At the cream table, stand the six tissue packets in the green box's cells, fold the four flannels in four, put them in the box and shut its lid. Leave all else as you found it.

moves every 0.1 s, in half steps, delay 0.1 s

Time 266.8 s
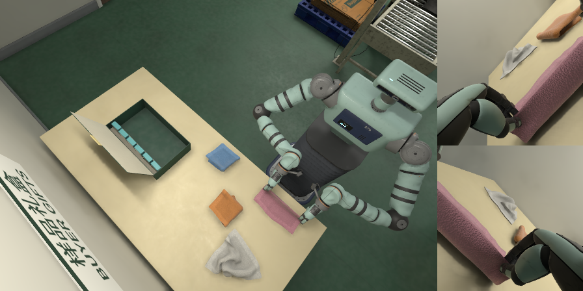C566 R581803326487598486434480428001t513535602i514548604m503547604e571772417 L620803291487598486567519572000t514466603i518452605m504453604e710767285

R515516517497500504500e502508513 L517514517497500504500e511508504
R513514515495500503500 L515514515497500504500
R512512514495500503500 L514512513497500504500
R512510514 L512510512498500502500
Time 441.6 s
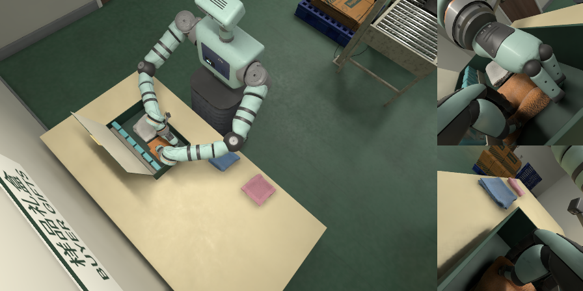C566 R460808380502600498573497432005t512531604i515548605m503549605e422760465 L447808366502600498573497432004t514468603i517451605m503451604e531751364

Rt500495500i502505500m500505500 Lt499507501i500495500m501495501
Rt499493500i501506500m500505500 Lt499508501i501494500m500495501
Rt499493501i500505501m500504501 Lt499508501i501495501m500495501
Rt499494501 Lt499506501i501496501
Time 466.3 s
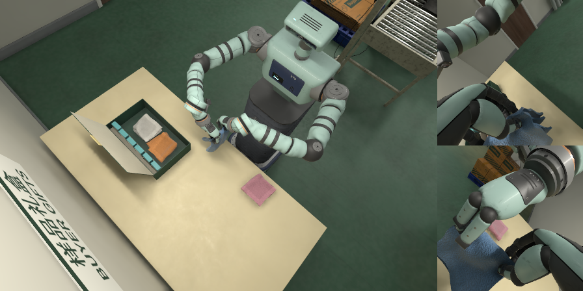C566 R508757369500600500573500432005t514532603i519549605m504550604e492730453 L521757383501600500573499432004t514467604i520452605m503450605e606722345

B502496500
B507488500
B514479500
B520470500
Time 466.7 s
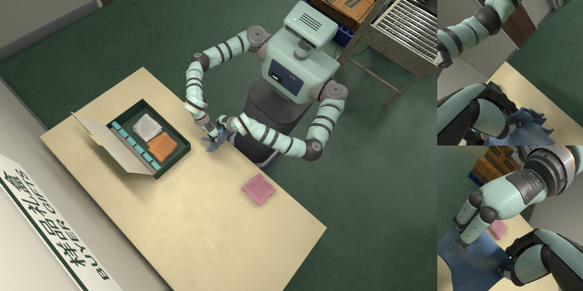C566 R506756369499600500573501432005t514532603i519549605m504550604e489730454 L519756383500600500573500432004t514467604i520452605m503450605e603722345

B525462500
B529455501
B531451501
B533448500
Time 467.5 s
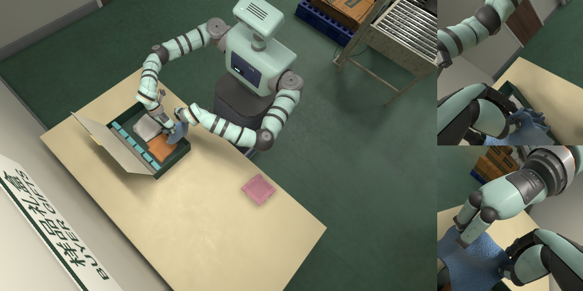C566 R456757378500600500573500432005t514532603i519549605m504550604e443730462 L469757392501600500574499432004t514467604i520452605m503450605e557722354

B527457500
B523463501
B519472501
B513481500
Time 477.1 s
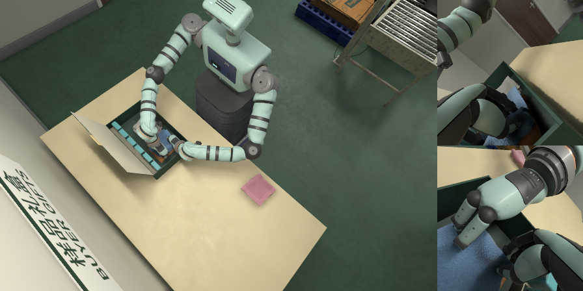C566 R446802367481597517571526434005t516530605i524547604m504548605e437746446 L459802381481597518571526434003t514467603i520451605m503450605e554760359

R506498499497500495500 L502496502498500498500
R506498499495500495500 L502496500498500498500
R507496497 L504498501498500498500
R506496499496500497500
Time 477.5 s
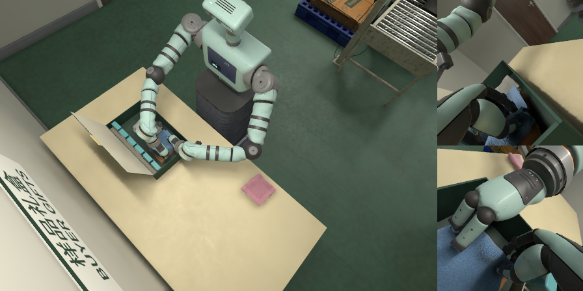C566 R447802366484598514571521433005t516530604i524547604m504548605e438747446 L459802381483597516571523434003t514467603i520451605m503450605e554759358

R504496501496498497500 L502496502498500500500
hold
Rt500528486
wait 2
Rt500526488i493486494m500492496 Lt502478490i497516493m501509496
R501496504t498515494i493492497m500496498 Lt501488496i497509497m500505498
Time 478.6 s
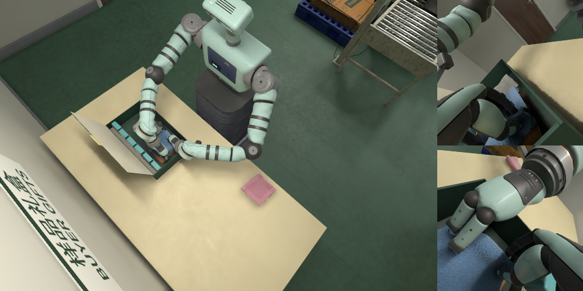C566 R447802366487598512572518433011t514528604i519551605m503552605e436748447 L459802381484598514572521434010t513471604i518449605m503448605e553758358

R497492506497500495500t499490500i498510500m500508500 L501494504497500495500t500510500i499492500m500492500
R497492506496500497500t500489500i500510500m500509500 L500492502497500495500t500510500i500490500m500490500
R499490504496500497500t500492500 L500490502496500497500
R501488504497500495500 L499488504496500497500m500495500
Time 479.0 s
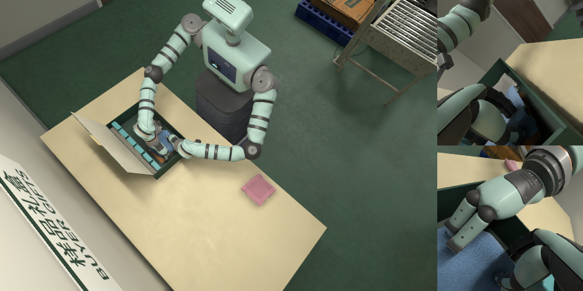C566 R447801366489599509573514433030t512518604i517561605m503560605e435748449 L459801381487598512572517433028t513482605i517441606m503440605e552757357

R501484504497500495500i500501500 L499484504495500495500t500502500
R499480504495500495500 L500480502495500493500
R499474506493500493500 L499474504493500493500
R499472506493500493500 L499470504492500490500
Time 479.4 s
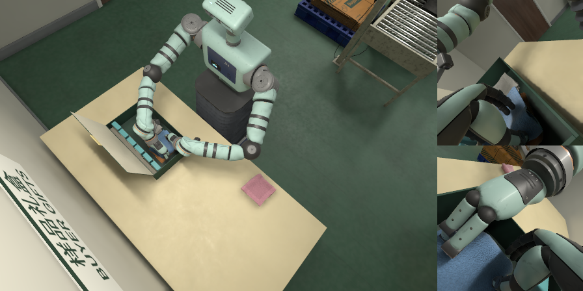C566 R447798366493600506573510432038t512514604i518565605m503564605e433748450 L459798381491599509573513433038t513486605i518435606m503435605e551753356

R499468504493500493500 L499468504490500490500e480460490
R499466504495500493500 L499468504492500490500
R499470506495500495500 L501470504493500493500
R499474506496500497500 L502474502495500495500
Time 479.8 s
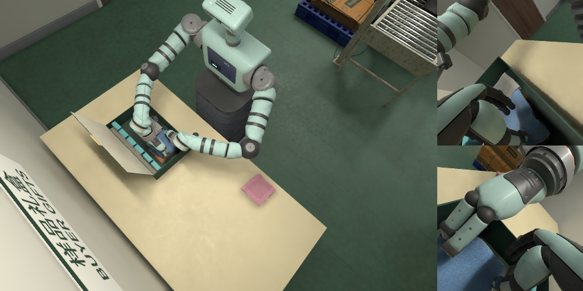C566 R446792366498600502573503432038t512514604i518565605m503565605e430748452 L459792381498600502573503432039t513486605i518435606m503435605e548745354

R499484504498500498500e496490499 L502484502
Re501492496
L500496502
hold
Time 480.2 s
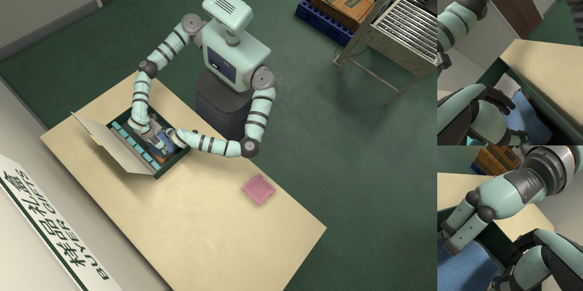C566 R446789367500600500573500432038t512514604i518565605m503565605e428746453 L459789381500600500573500432039t513486605i518435606m503435605e547743354

R501496504
R501492506498500500500 L501492504
R498486510496500497500 L500486508496500497500
R496480511495500495500 L500480510495500495500
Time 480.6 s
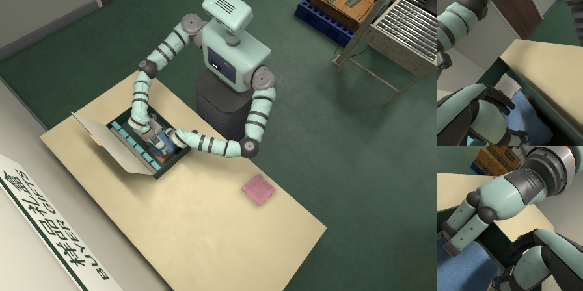C566 R446789367500600500573500432038t512514604i518565605m503565605e427746454 L459789381500600500573500432039t513486605i518435606m503435605e547742354

R493476513495500493500 L498478512495500493500
R493478513495500495500 L498478512495500495500
R498484510496500497500 L498482510496500497500
R499490506498500498500 L501490504498500498500
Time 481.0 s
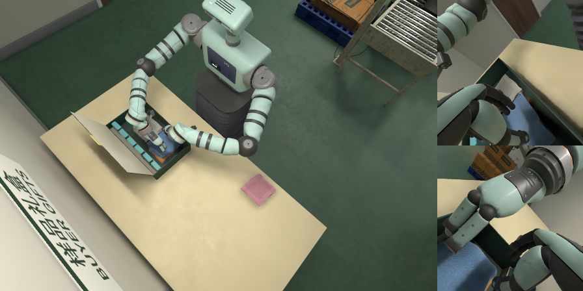C566 R445785369504600496573494432038t512514604i518565605m503565605e424747457 L459785383504600496573494432039t513486605i518435606m503435605e544738353

hold
hold
hold
hold
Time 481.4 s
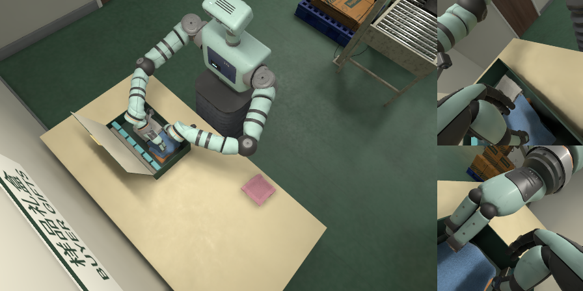C566 R445784369505600495573493432038t512514604i518565605m503565605e424747458 L459784383505600495573493432039t513486605i518435606m503435605e543737354

hold
R504496503
R504496501
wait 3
B499502500
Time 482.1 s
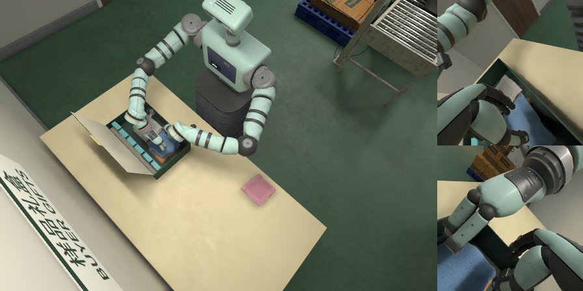C566 R445784369505600495573493432038t512514604i518565605m503565605e424747458 L459784383505600495573493432039t513486605i518435606m503435605e543737354

B497507500
B494515500
B491523500
B488530500
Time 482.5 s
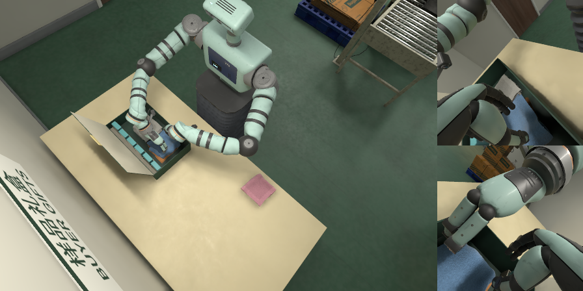C566 R447784368505600495573493432038t512514604i518565605m503565605e427747457 L461784383506600495573493432039t513486605i518435606m503435605e547737352

B485537500
B482544500
B480549500
B479553500
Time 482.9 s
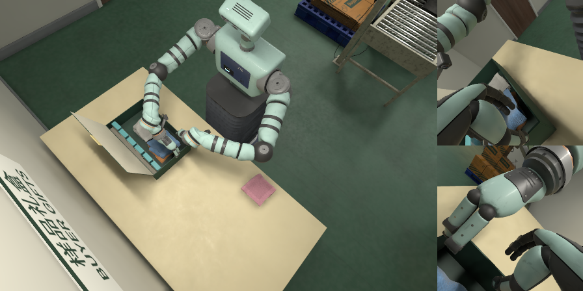C566 R464784362505600495573493432038t512514604i518565605m503565605e443747450 L478784376505600495573493432039t513486605i518435606m503435605e563737346

B477557500
B476561500
B475563499
B474564499
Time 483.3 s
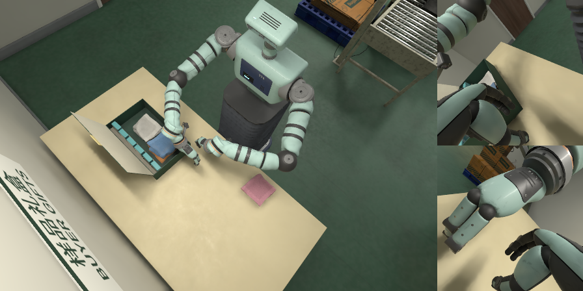C566 R489784352505600495573493432038t512514604i518565605m503565605e469747441 L503784366505600495573493432039t513486605i518435606m503435605e588737336

B474564500
B475563500
B475561500
B476558500
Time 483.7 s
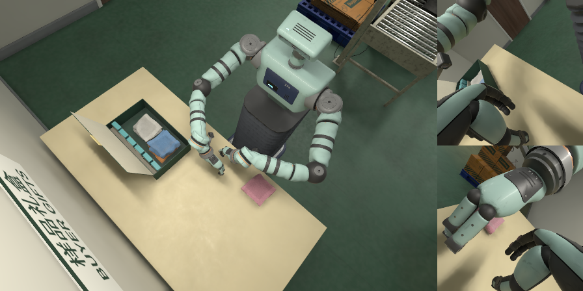C566 R518784341505600495573493432038t512514604i518565605m503565605e497747430 L532784355505600495573493432039t513486605i518435606m503435605e616737325

B478554500
B480550500
B482545500
B484539500
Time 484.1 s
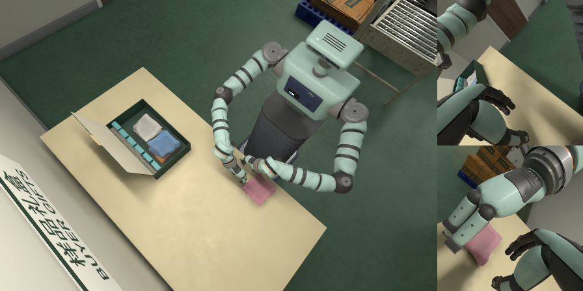C566 R543784332505600495573493432038t512514604i518565605m503565605e522747420 L557784346505600495573493432039t513486605i518435606m503435605e641737316

B487532500
B490524500
B493517500
B496509500
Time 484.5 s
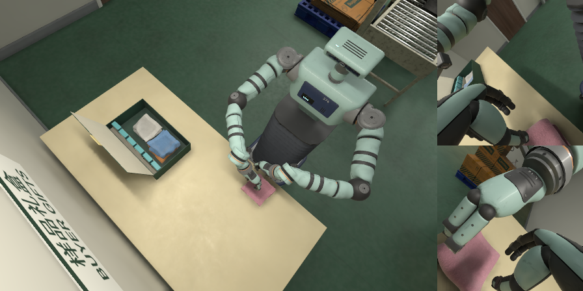C566 R559784325505600495573493432038t512514604i518565605m503565605e538747414 L572784340505600495573493432039t513486605i518435606m503435605e657737310

hold
hold
R495510507 L497510506
R494526509 L497526506
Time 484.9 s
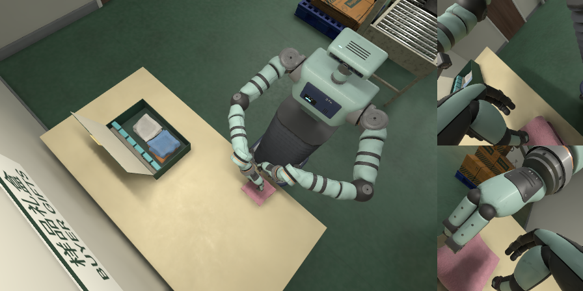C566 R559784325505600495573493432038t512514604i518565605m503565605e539747414 L573784339505600495573493432039t513486605i518435606m503435605e658737310

R492542511 L497542506
R488552512 L495552507
R488554512 L495554507
R492552509 L497550506
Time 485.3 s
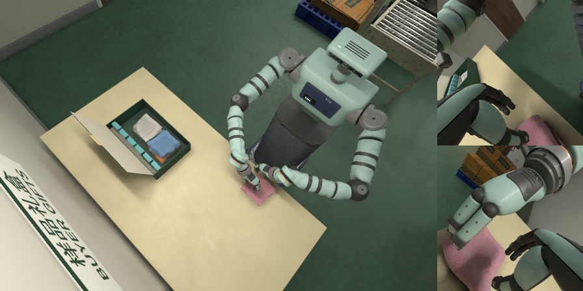C566 R557793327505600495573493432038t512514604i518565605m503565605e539752416 L572793340505600496573493432039t513486605i518435606m503435605e656743311

R499548504 L499546504
R502544502 L502542502
R502534502 L502534500
R502524502 L502524502
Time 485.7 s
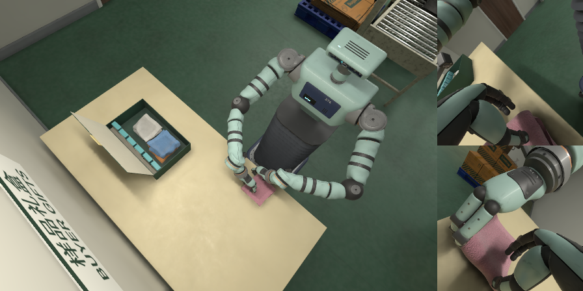C566 R556805328505600495573493432038t512514604i518565605m503565605e542757416 L571804341505600495573493432039t513486605i518435606m503435605e656750313

R502512502 L502512502
hold
hold
hold
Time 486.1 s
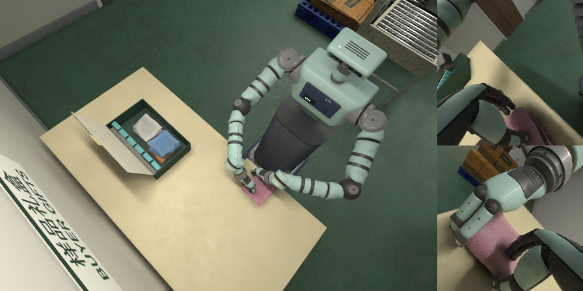C566 R556809328505600495573493432038t512514604i518565605m503565605e544759416 L571808341505600495573493432039t513486605i518435606m503435605e656752314

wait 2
L504496501
R504494501
L502496500
R502496502
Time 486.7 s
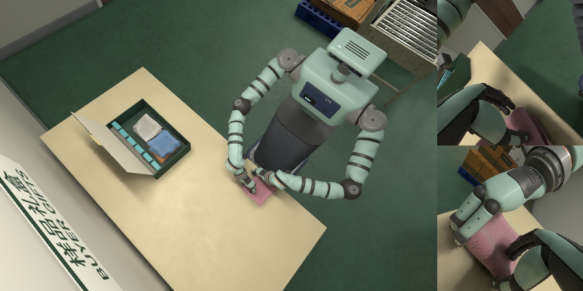C566 R556808328505600495573493432038t512514604i518565605m503565605e544759416 L572808341505600495573493432039t513486605i518435606m503435605e656752314

hold
hold
R502500502 L502500502
L502502502
R502498502 L502502502
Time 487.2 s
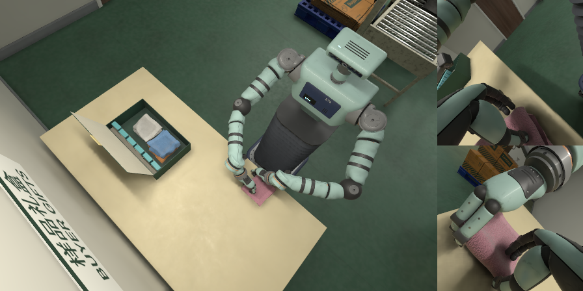C566 R556809328505600495573493432038t512514604i518565605m503565605e544759416 L572808341505600495573493432039t513486605i518435606m503435605e656752314

R502498502
R502500502 L502500502
R502500502
L502500500t500499500
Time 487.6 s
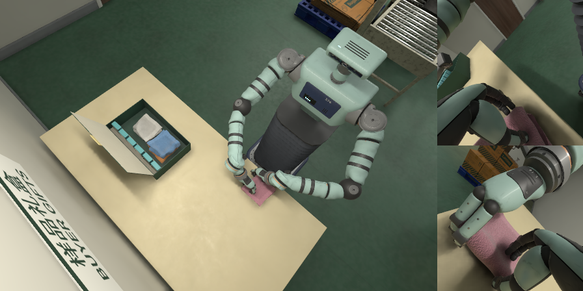C566 R556809328505600495573493432038t512514604i517564605m503565605e544759415 L572809341505600495573493432039t513486605i518435606m503435605e656752314

R502498502t500502500i500498500m500498500 Lt500497500i500503500m500502500
R502500502t501505500m500499500 L502500502t500494499i500504499
Rt500502500m500498500 Lt501489498i500508499m500504499
R502500502t500504500i500497500 Lt501487497i500508498m500504499
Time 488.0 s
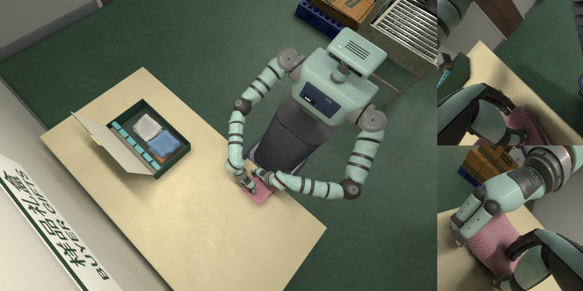C566 R556810327505600495573493432034t513516604i517563605m503563605e544759415 L572809340505600495573493432033t513483604i518438605m503437605e656752314

Rt501508499i500494500m500497500 L500500502t501492498i500505499
R499500504i500495499m500497499 Lt500498500i500501500m500502500
R499500504t500505499 L502500502t500502501
Ri500497500m500498500 Li500499501
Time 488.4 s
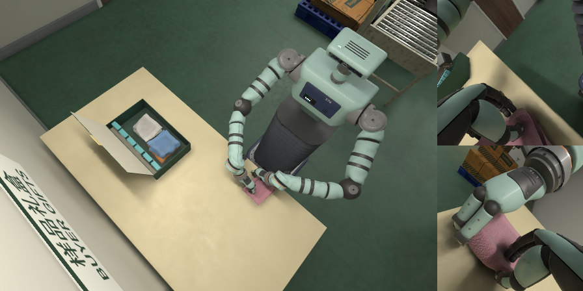C566 R556810327505600495573493432024t513523604i517559605m503560605e545759415 L572810340505600495573493432021t513475603i518443604m503440604e656753315

R502500502t499499500i500499500 L502500500t500503501
Rt500498501
R502500502 L502500502
L502502502
Rt500499500 Lt500502501
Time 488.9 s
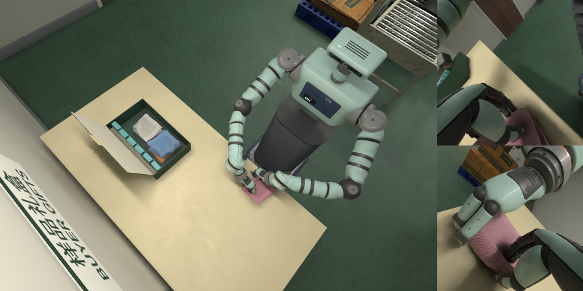C566 R556810327505600495573493432025t513522604i517559605m503559605e545759415 L572810341505600495573493432023t513477604i518442605m503441604e656753315

R500500502 Lm500500501
L502500500
R502500502 L502502500m500501500
Lm500501500
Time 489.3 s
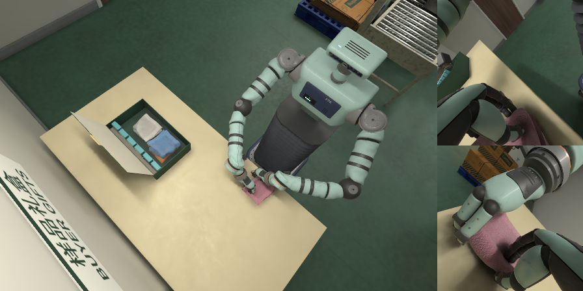C566 R556811327505600495573493432025t513521604i518559605m503559605e545759415 L572810341505600495573493432023t513477604i518442605m503440605e656753315

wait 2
Rt500499500i500500501 L502502500t500503500
Rt500498500i500501500m500501500 Lt500504500i500499500m500499500
R502502502i500501500 Lt500505500i500498500
Rt500499500 Lt500502501i500499500m500501500
R502500502t500506499i500497500m500498500 Lt500502501m500501500
Rt501512497i500493499m500496499 L502502500t501497500i500504500m500502500
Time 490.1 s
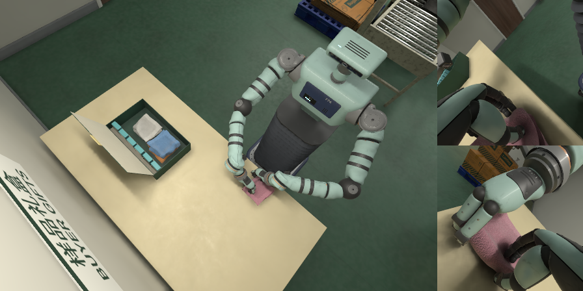C566 R556811328505600495573493432028t513519604i518559605m503559605e545760415 L572811341505600495573493432025t513478604i518441605m503440605e656753315

Rt502519495i500488497m500494498 Lt501492498i500507499m500503499
Rt502519494i500486496m500493498 Lt501487497i500510498m500505499
R500502502t501516494i499486496m500494498 L500500502t502483495i500511497m500507498
Rt501514495i499487496m500495499 Lt502481494i499512496m500507498
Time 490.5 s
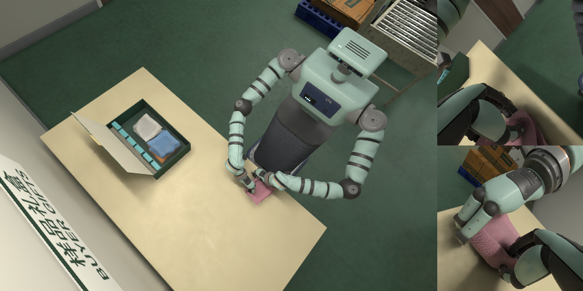C566 R557811327505600495573493432009t514533601i518554604m503554603e545760415 L572811340505600495573493432018t513475603i518445605m503443605e656753315

Rt501514494i499486496m500495499 L500502502t503479491i499513495m500508497
Rt501515494i500485495m501494499 Lt503480491i499513495m500508497
Rt501516493i500484495 Lt503479491i500513495
R500502502500500500500t501517492i500483494m500493498 Lm501507498
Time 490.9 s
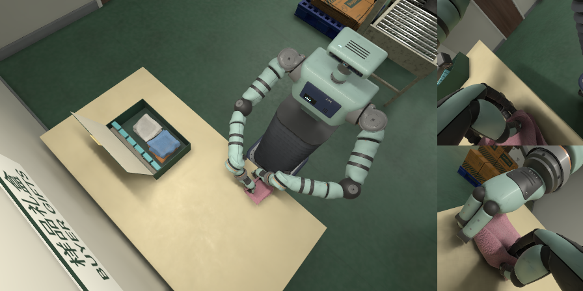C566 R557811327505600495573493432005t515535601i518553604m504552604e545760415 L572811341505600495573493432008t513469602i517450603m503447603e656753315

Ri499482494 Li500513495m501507498
Rt501518492m500493498 Lt503479491i499513495m501508498
Rm501493497
Rt501519491i499482493m501493497 Lt502478490i498514495m500508497
Ri499481493m500492497 Lm500509497
R500502502t501519491 L502502500
Lt503477490i500514494
R498502502t502520490i500481492 Li500515494
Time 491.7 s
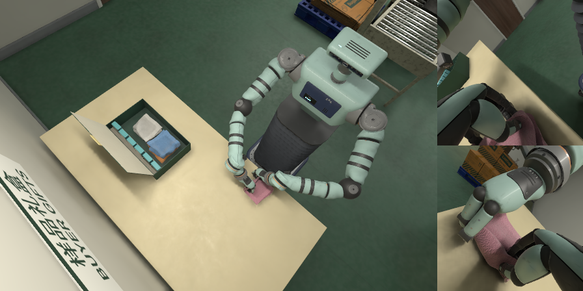C566 R557811328506600495573492432004t514534602i516552605m503549604e545760415 L572810341505600495573493432006t513469603i517451604m503448604e656753315

Rt502521490m501492497
Lt503477489m500509497
Lt503476489
Ri502481492
Li499516493m501510496
R500498500 L500500500
R500492500 L500496500
